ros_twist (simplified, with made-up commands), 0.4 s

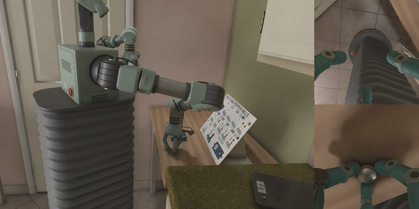R 384 -180 16, 0 0 -100, -100 0 0, 26, tips 0 -20 147, 19 11 146, -19 10 147. L 343 218 326, 0 0 -100, 82 -57 0, 65, tips 0 40 146, 35 -20 146, -35 -20 146. Base. Camera -282 -954 605, 55 77 -33, 82 -57 4

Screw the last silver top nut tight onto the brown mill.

right_twist: {linear: {x: 0.000, y: 0.000, z: 0.000}, angular: {x: 0.00, y: 0.00, z: 0.00}}
right_gripper: {position: 0.006}
right_thumb: {thumb_x: 0.000, thumb_y: 0.011, thumb_z: -0.004}
right_index: {index_x: -0.009, index_y: -0.006, index_z: -0.004}
right_middle: {middle_x: 0.010, middle_y: -0.005, middle_z: -0.004}
left_twist: {linear: {x: 0.000, y: 0.000, z: 0.000}, angular: {x: 0.00, y: 0.00, z: 0.00}}
left_gripper: {position: 0.065}
left_thumb: {thumb_x: 0.000, thumb_y: 0.000, thumb_z: 0.000}
left_index: {index_x: 0.000, index_y: 0.000, index_z: 0.000}
left_middle: {middle_x: 0.000, middle_y: 0.000, middle_z: 0.000}
cmd_vel: {linear: {x: 0.000, y: 0.000}, angular: {z: 0.000}}
